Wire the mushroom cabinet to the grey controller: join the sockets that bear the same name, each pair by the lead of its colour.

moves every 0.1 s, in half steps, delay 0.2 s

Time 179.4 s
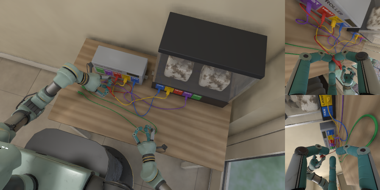C568 R509753304486517597437574478019t500482633i515509632m485509632e554706199 L466738349566575509562439549008t500514632i508494631m490493631e376733316

R500476477504494512500 L606540418534528460500e535558389
R485478494 L599542424534524461500e505534431
R472480511 L589542433532522465500e468502499
R469480520 L583542439530520466500e451476556
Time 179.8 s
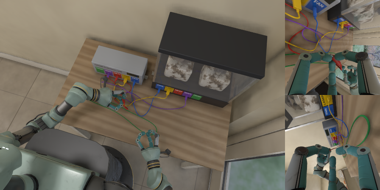C568 R510750299481513597432570477019t500482633i515509632m485509632e556700198 L487745334584553509550417524008t500515632i508494631m490493631e383743298

R470480523 L572540444526518469500t500492495i499508497m504509494e458458583
R475490531 L558536453522516476500e479460573
R485502535 L545528461516512480500e497468552
R492508527 L524518475511508489500
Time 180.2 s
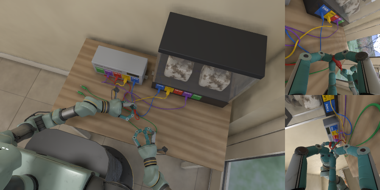C568 R506747304481513597432570477019t500482633i515509632m485509632e555704199 L500751325592538508537407506008t500515632i508494631m490493631e377739306

hold
R499500504
hold
L498496499
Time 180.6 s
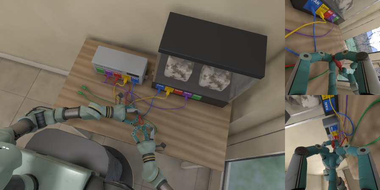C568 R505749306481513597432570477019t500482633i515509632m485509632e554707200 L502753323594534506534406502009t500515632i508494631m490493631e377737310

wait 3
R496496499
R494498498 L494498500
hold
R494498498
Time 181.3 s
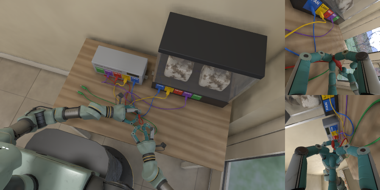C568 R505749307481513597432570477019t500482633i515509632m485509632e554707200 L502753323594534506534406502009t500515632i508494631m490493631e377737310

hold
hold
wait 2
R494498504495500507500
R490500509489502513500
